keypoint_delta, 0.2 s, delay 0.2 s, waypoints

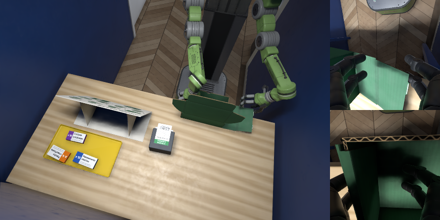R 160 1085 568, -7 100 0, 96 6 -26, 64, tips 19 -41 142, 18 39 142, -18 40 142, -18 -41 142. L 507 1062 540, -40 91 11, 88 42 -24, 70, tips 18 43 145, 18 -43 145, -18 -43 145, -18 44 145. Base. Camera 1101, 2 90 43, 100 -2 0

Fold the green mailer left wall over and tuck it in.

R503511503487496501500502496t500500501i500507503m500506501r500500500 L477490495455491513477469507t500500500i500500500m500500500r500499500 B500500500
